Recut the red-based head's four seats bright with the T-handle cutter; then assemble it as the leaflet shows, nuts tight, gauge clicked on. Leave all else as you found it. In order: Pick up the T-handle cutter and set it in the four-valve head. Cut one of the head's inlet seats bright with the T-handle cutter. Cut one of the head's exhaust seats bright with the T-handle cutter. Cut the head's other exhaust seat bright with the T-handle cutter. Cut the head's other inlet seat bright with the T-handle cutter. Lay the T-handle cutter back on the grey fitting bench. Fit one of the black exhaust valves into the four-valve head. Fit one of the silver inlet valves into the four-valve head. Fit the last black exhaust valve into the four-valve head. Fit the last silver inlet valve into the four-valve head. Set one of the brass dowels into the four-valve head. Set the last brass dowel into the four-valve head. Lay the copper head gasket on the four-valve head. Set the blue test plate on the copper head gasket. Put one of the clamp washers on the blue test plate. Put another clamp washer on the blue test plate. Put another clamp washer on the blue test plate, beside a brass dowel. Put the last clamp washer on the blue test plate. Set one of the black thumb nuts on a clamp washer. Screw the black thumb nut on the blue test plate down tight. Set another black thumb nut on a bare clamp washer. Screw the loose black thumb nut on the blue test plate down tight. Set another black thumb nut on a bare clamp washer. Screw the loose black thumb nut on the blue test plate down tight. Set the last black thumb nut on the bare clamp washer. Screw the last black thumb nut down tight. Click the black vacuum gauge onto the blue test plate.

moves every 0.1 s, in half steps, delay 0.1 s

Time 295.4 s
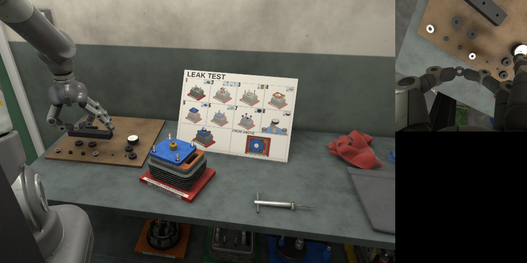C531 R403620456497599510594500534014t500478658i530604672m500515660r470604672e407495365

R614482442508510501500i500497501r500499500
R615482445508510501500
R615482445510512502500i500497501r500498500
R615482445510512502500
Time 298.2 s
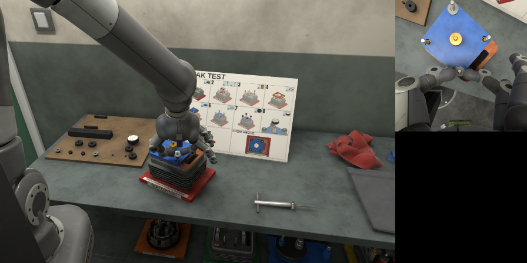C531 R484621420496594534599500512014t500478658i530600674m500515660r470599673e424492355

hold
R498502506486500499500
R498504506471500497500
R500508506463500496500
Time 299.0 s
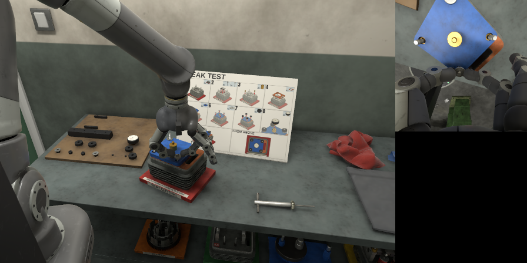C531 R484624420499600504599500512013t500478658i530600674m500515660r470599673e419497373

R500514500
hold
hold
hold
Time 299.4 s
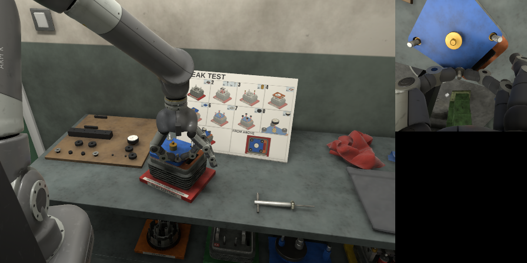C531 R484627420500600500599500512013t500478658i530600674m500515660r470599673e418498376

Rm500495497
Rm500496498
Rt500501500m500499500
Rt500499500m500501500
Rt500497500m500502500
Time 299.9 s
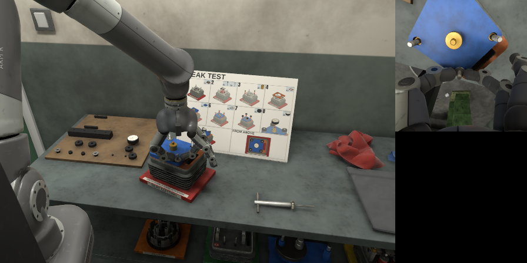C531 R484627420500600500599500512013t500478658i530600674m500515660r470599673e418498376

Rt500496500m500504500
Rt500492500i500507496m500510500r500507496
Rt500494500i500514492m500510500r500516491
Rt500496500i500516490m500508500r500518489
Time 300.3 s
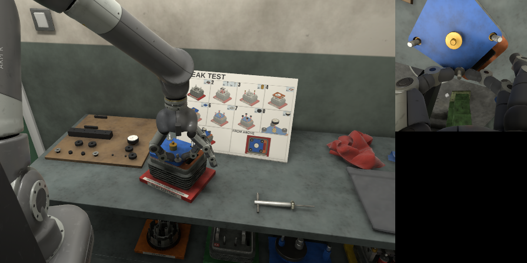C531 R484627420500600500599500512021t500474658i530601673m500519660r470600673e418498376

Ri500514490
Ri500512491r500510492
Rr500508494
Ri500505496
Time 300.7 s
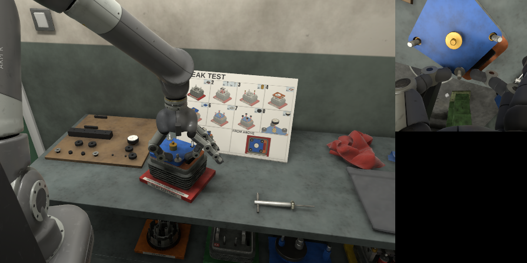C531 R484627420500600500599500512033t500470657i530619661m500527660r470618662e418498376

R500498500i500502498
R500488500
R500470500
R495442502500504500500
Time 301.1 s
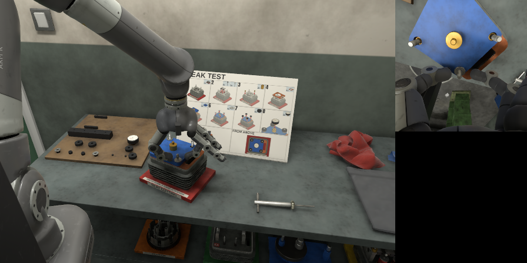C531 R484626420500600500599500512033t500470658i530624657m500527660r470625657e418498375

R487420506500508500500
R465414512500510500500
R441424524499514502500
R415458535497516501500
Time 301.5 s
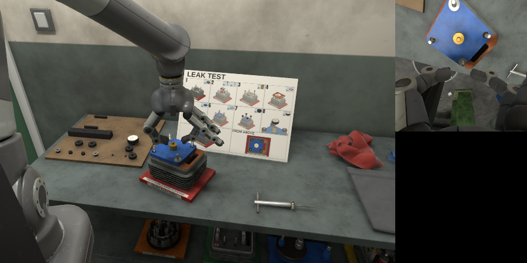C531 R479608422500600501600499505033t500470658i530624657m500527660r470624657e417492357

R397496543497518501500
R386524547499520502500
R387538545500522500500
R390540544500522500500
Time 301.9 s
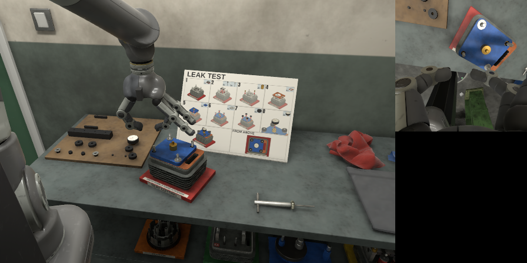C531 R457608431500600500600500490033t500470658i530624657m500527660r470624657e414492356

R387540545501522503500e452510535
R388540543501524503500e446514539
R388540543502524501500
R392540545502524501500
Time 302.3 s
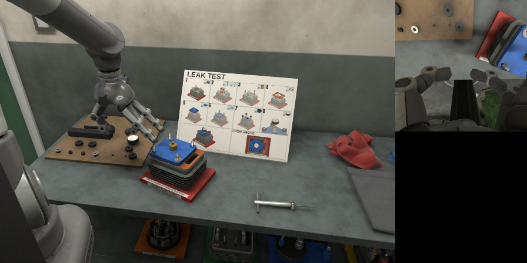C531 R432617441500600500596499472033t500470658i530624657m500527660r470624657e402495364

R392540545502524501500
R389540546502522501500
R389540546501522503500
R389538546501520503500
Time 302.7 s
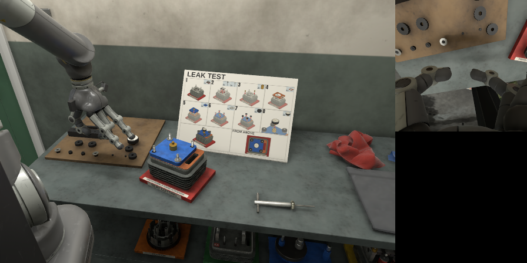C531 R411625450501600500591499458033t500470658i530624657m500527660r470624657e391500371

R392540545502520501500
R392540545502518501500
R392540543501516503500
R407536538501512503500
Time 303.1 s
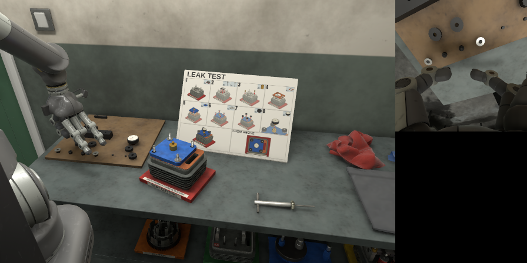C531 R383635461501600499582499443033t500470658i530624657m500527660r470624657e372513380

R425532532502508501500
R452526522502504501500
R478520511
R494510504
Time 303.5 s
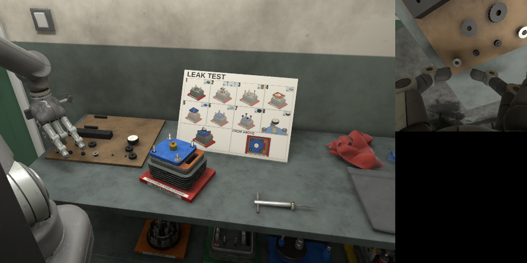C531 R369641466501600499579499438033t500470658i530624657m500527660r470624657e365519383

R499502502
hold
hold
hold
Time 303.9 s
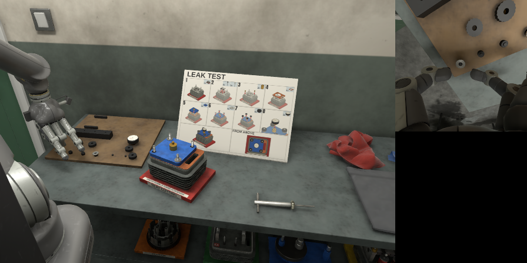C531 R369643467500600500579500438033t500470658i530624657m500527660r470624657e365520384

hold
R503506499
R503516499
R502526501
R500534500
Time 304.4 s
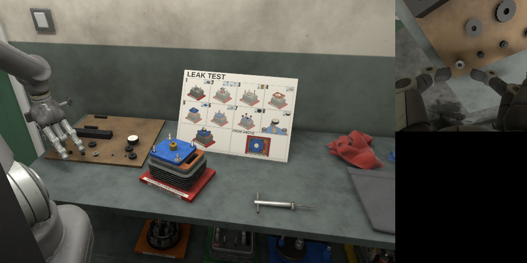C531 R369645467500600500579500438033t500470658i530624657m500527660r470624657e364521385

R500530500
R500520500
R500508500
hold
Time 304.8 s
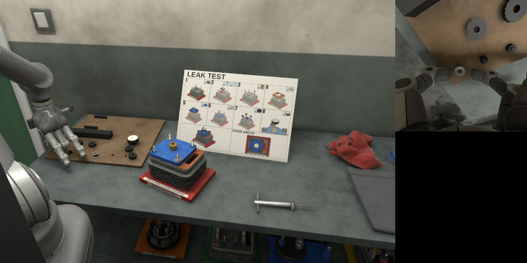C531 R369651467500600500579500438033t500470658i530624657m500527660r470624657e363523387

hold
Rt500504501m500495500
Rt500505500
Rt500505500m500495500
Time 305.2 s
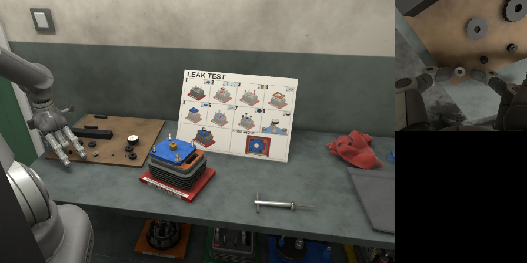C531 R369651467500600500579500438028t500473658i530624657m500524660r470624657e363523387

Rt500504500m500495500
Rm500495500
Rt500503500m500495500
Rt500504500m500495500
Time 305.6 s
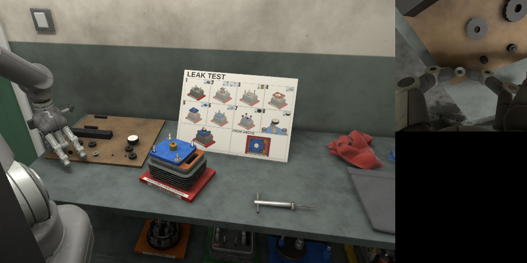C531 R369651467500600500579500438019t500476658i530624657m500518660r470624657e363523387

Rt500504500m500495500
Rt500500499m500499499
Rt500501498i500497503m500496497r500498502
R500500500t500502498i500493506m500495497r500494505
R500488500t500503498i500493506m500495498r500491507
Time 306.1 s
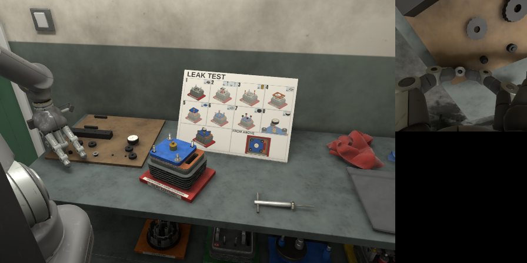C531 R369650467500600500579500438015t500478658i530623658m500516659r470623658e364523387

R503472499t500503499i500492506r500492507
R510444497503502499500i500492506r500492506
R522422494i500492506m500496499r500492506
R546414486503500497500i500492505
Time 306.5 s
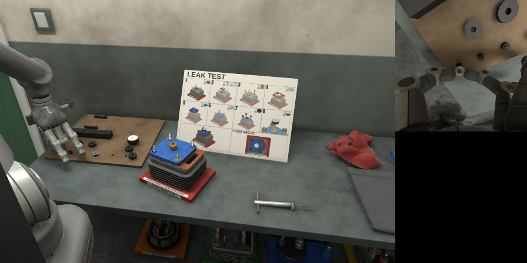C531 R370642466501600501578500438014t500478658i530613666m500515659r470613666e367517382

R577420481504500495500i500492505r500496503
R599438473504500495500
R611458469505500493500i500493504
R616472469507500494500r500502498
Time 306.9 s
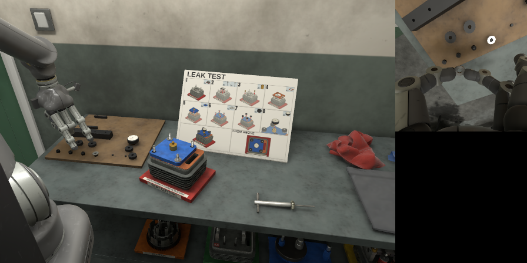C531 R388626462503600505578500438013t500478658i530605671m500515660r470608670e377506373

R618476468507500492500
R621478467507500492500m500496498r500502499
R618478468507500492500r500496502
R616478469507500492500
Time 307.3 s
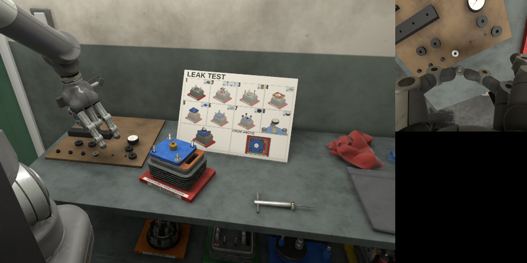C531 R414621455508599511578501438013t500478658i530601674m500515660r470610668e390498365

R618478468508500490500r500497502
R618478468508502490500r500496502
R618478468507502492500
R618478470507500492500r500498501
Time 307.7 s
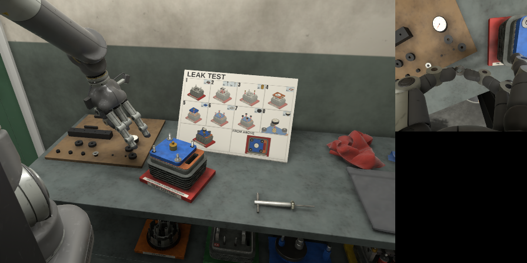C531 R440616448513598518578501438013t500478658i530601674m500515660r470604672e403493358

R618478470507500492500r500498501
R618478468506500491500
R618480468505502493500
R616486469507502494500e516500509
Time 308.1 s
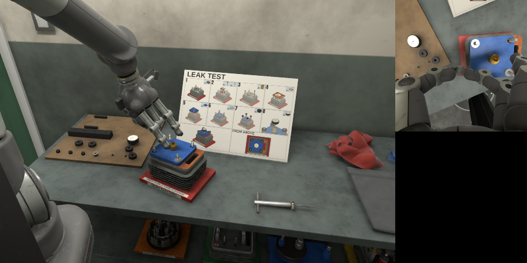C531 R463612442517596522579500438013t500478658i530601674m500515660r470602673e411492354

R611494471505500493500e498506532
R593514477504500495500e488514556
R571534483503500497500e493518566
R540538490501500496500e503514546
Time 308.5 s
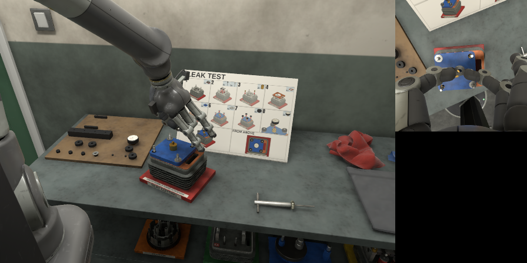C531 R489612435520594526578501438013t500478658i530601674m500515660r470601673e412494364

R514532497e507506525
R500518500e504502510
Re499500502
hold
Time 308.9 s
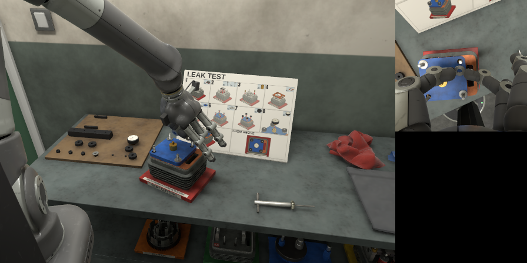C531 R492618434521594527579500438013t500478658i530601674m500515660r470601673e414495367

hold
R505508504
R512516509
R511516511
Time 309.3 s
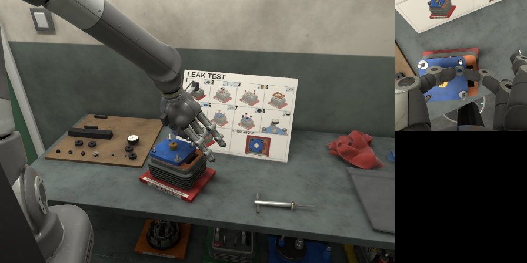C531 R493619435521594527578500438013t500478658i530601674m500515660r470601673e414496370

R506512507
R503508503
hold
R501502503
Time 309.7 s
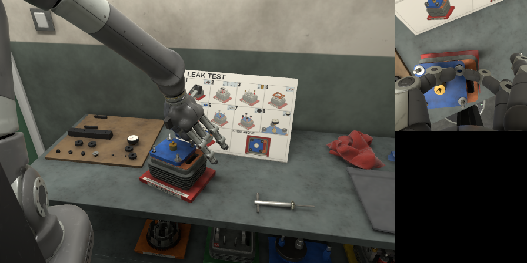C531 R494621436521594527579500438013t500478658i530601674m500515660r470601673e415497372

R501502503
R503502503
R503502503499500502500
R503502503489500511500
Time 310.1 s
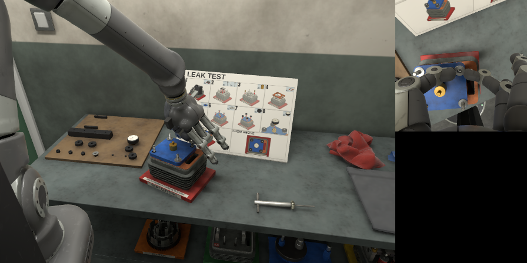C531 R495622437521594527579500438013t500478658i530601674m500515660r470601673e415497373

R503504503477500519500
R501508503472500521500
R501510503472500521500
R502512501475500518500
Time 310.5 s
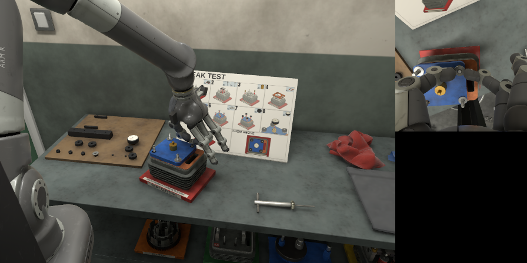C531 R495623437509599511578500438013t500478658i530601674m500515660r470601673e417505388

R502514501481500514500
R500514500
R500512500
R500506500
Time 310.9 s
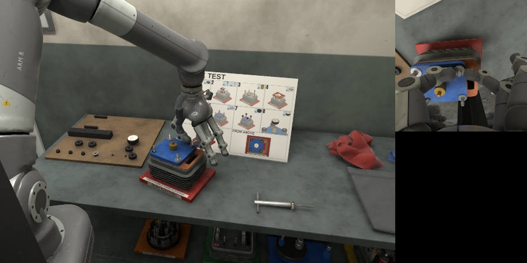C531 R495626437500600500578500438013t500478658i530601674m500515660r470601673e419509394

R500502500
hold
hold
Rm500497499r500499500
Rt500501500m500499500
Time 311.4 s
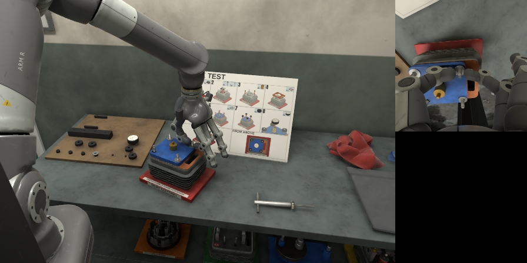C531 R495627437500600500578500438013t500478658i530601674m500515660r470601673e419509394

Rt500499500m500501500r500501500
Rt500497500m500502500r500501500
Rt500496500m500504500
Rt500493500i500506497m500509500r500505497
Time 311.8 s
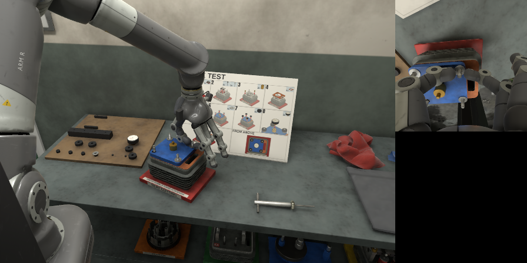C531 R495627437500600500578500438016t500477658i530601674m500516660r470602673e419509394

Ri500514491m500510500r500514491
Ri500516489r500516490
Ri500515489r500515489
Ri500511492r500510492
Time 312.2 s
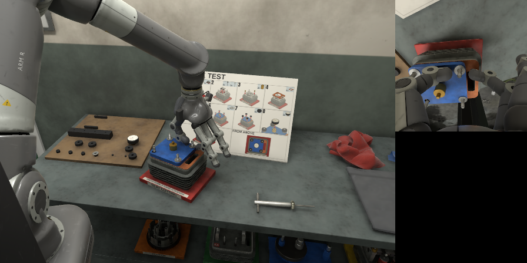C531 R495627437500600500578500438031t500471658i530614665m500526660r470615665e419509394

Ri500508494r500507494
hold
R500498500
R500488500i500501499r500501499
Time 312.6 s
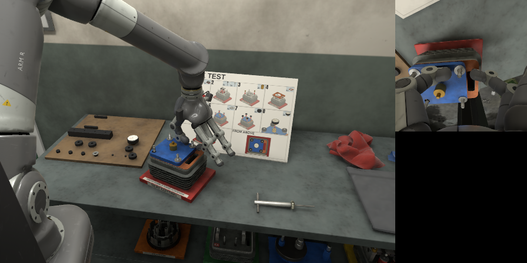C531 R495627437500600500578500438033t500470658i530624658m500527660r470623658e419509394

R497472501r500501499
R486450503
R467436508
R432444518
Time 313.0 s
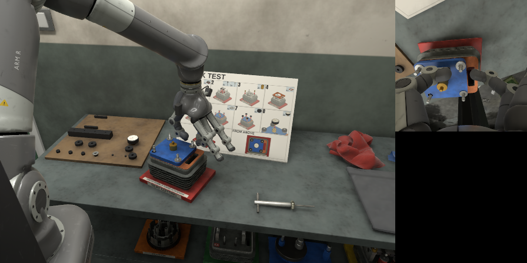C531 R493619437501600501578500438033t500470658i530624657m500527660r470624657e416505388

R403462528497498501500
R386484532
R382498532499498502500
R382504532
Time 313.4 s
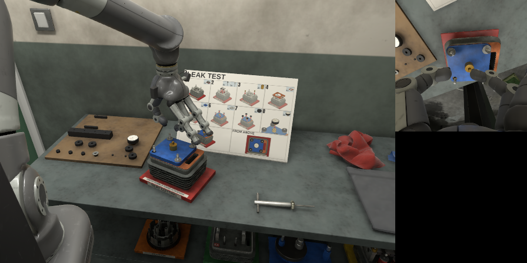C531 R471612443500600500579500438033t500470658i530625657m500527660r470625657e406501379

R382508532500498500500
R381508534500496500500
R380506532
R382506532499498502500
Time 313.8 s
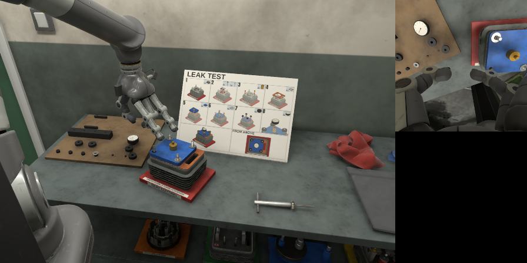C531 R448613450501600500580499440033t500470658i530625657m500527660r470624657e399500375

R382510532e451512500
R386522532499498502500
R391538530
R410568524502498501500
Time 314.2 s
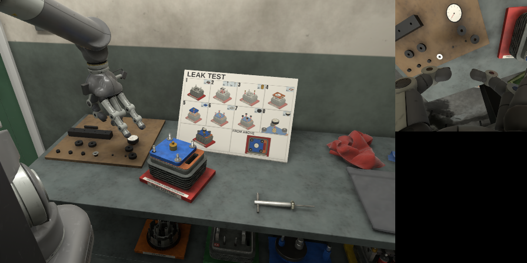C531 R419617457501600499581499441033t500470658i530625657m500527660r470624657e385504376

R432590518
R461594512501498503500
R483586506
R497562501
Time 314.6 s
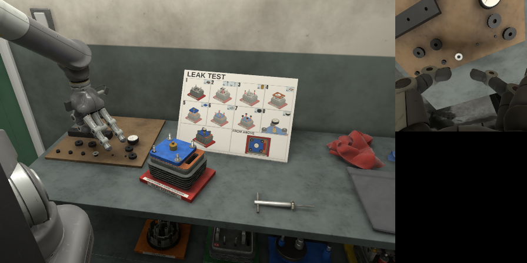C531 R406635461500600499581499442033t500470658i530625657m500527660r470624657e377513385

R503536499
R503516499
hold
hold
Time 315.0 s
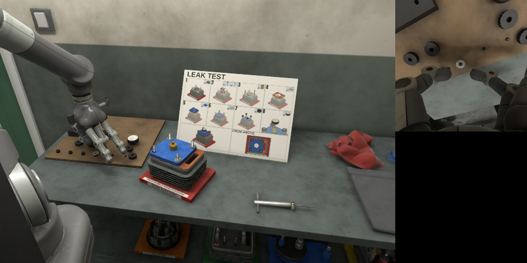C531 R406643461500600500581500442033t500470658i530625657m500527660r470624657e377514387

hold
hold
R502508501
R501516498
R501526498
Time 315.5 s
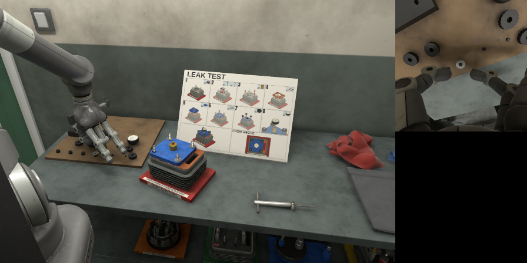C531 R406644461500600500581500442033t500470658i530625657m500527660r470624657e377515388

R503532499
R503530499
R500520500
R500508500
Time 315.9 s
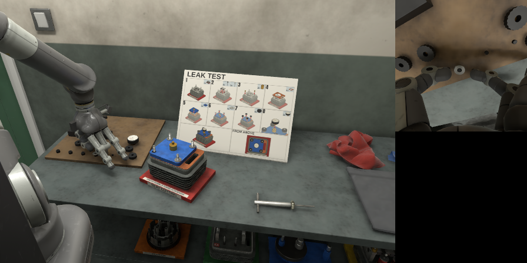C531 R406650461500600500581500442033t500470658i530625657m500527660r470624657e376518391

hold
R500500500
hold
Rt500505500m500496500
Rm500495500
Rt500505500m500495500
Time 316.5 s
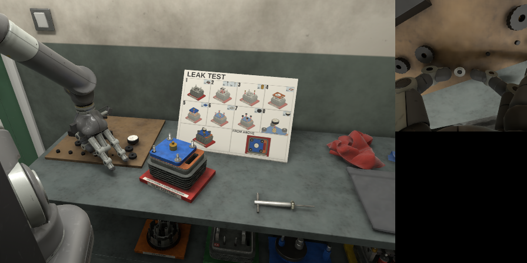C531 R406651461500600500581500442030t500472658i530625657m500525660r470624657e376518391

Rt500504500m500495500
Rm500495500
Rt500503500m500495500
Rt500503500m500495500
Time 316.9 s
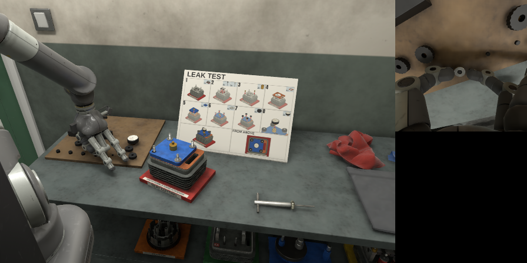C531 R406651461500600500581500442019t500476658i530625657m500519660r470624657e376518391

Rt500504500m500495500
Rt500500499m500498499
Rt500501498i500496504m500496497r500495504
R500500500t500502498i500493506r500493506
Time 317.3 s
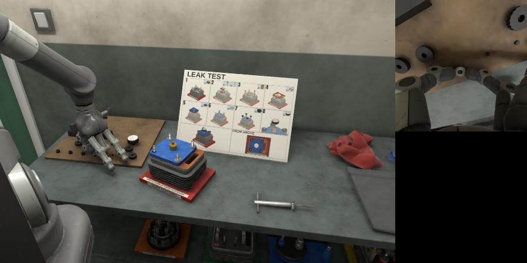C531 R406650461500600500581500442016t500478658i530625657m500516661r470624657e376518391

R500488500t500504499i500493506m500495498r500493506
R503472499501502498500t500503499i500492506r500492506
R514446491503506497500i500492506r500492506
R530426480506512496500t500503499i500492506r500492506
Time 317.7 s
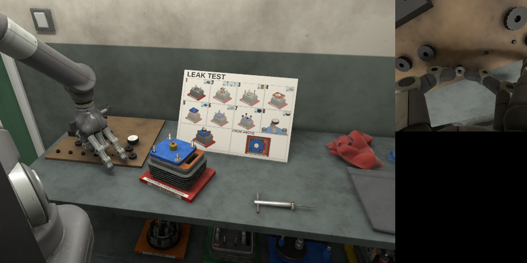C531 R407646461501600501581500441013t500478658i530616664m500515660r470615665e377514387

R556422467509520493500i500492505r500492505
R579430452511526489500r500493504
R594444443512530486500
R599454441513534484500i500496502r500495503
